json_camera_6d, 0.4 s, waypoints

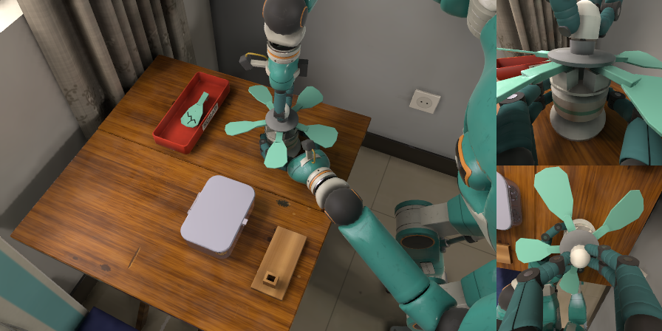R 70 -120 912, 4 57 82, 17 -81 56, 18, tips 0 -19 145, 12 16 146, -12 18 146. L 76 -69 983, -46 -63 62, 88 -41 24, 68, tips 0 43 145, 12 -42 147, -12 -42 146. Base. Camera 1451, -4 -57 -82
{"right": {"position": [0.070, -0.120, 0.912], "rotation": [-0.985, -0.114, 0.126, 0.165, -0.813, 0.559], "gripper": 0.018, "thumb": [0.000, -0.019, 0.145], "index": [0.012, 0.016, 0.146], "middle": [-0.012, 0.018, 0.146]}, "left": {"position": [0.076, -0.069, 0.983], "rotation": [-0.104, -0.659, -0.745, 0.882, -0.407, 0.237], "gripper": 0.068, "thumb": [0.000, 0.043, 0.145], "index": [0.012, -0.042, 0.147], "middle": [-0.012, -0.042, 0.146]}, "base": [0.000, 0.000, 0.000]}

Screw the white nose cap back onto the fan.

{"right": {"position": [0.070, -0.120, 0.913], "rotation": [-0.989, -0.097, 0.115, 0.145, -0.814, 0.563], "gripper": 0.026, "thumb": [0.000, -0.023, 0.145], "index": [0.012, 0.020, 0.146], "middle": [-0.012, 0.023, 0.146]}, "left": {"position": [0.076, -0.069, 0.983], "rotation": [-0.106, -0.658, -0.746, 0.882, -0.409, 0.235], "gripper": 0.054, "thumb": [0.000, 0.007, 0.135], "index": [0.012, -0.011, 0.140], "middle": [-0.012, -0.011, 0.140]}, "base": [0.000, 0.000, 0.000]}
